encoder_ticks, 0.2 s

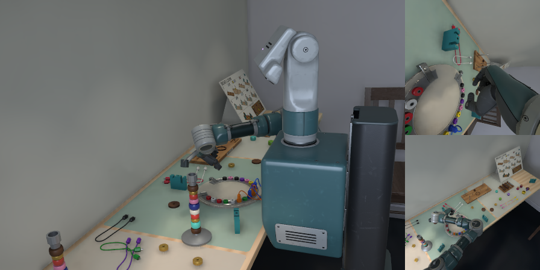R joints 61 79 -68 116 35 -105 58, 423 -476 102, -37 -46 -81, 77 -63 1, 10, tips 17 29 107, 17 65 108, 6 44 74, -10 41 65, -21 39 60. Torso joints 624. Base. Camera -64 842 699, 36 -88 -32, -93 -36 -6
2743,2952,1275,3368,2449,852,2705,10,17,29,107,17,65,108,6,44,74,-10,41,65,-21,39,60,624,0,0,2048

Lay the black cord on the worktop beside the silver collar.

2744,2932,1280,3367,2450,857,2708,10,17,30,107,18,65,107,6,44,74,-10,41,65,-22,39,60,624,0,0,2048
